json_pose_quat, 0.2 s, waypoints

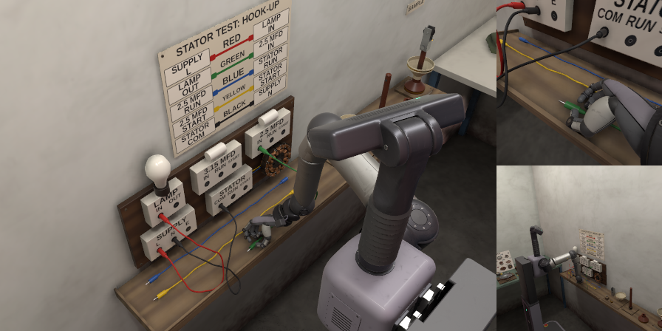R 463 -105 2, -13 58 -81, 99 10 -9, 8, tips 15 25 90, 15 54 91, 6 37 62, -8 34 56. Base. Camera -167 515 1181, 52 -50 -70, -70 -71 -1
{"arm": {"position": [0.463, -0.105, 0.002], "rotation": [0.257, -0.646, -0.697, -0.175], "gripper": 0.008, "thumb": [0.015, 0.025, 0.090], "index": [0.015, 0.054, 0.091], "middle": [0.006, 0.037, 0.062], "ring": [-0.008, 0.034, 0.056]}, "base": [0.000, 0.000, 0.000]}

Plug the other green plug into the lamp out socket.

{"arm": {"position": [0.463, -0.106, -0.001], "rotation": [0.252, -0.645, -0.699, -0.180], "thumb": [0.015, 0.025, 0.091], "index": [0.015, 0.053, 0.092]}}
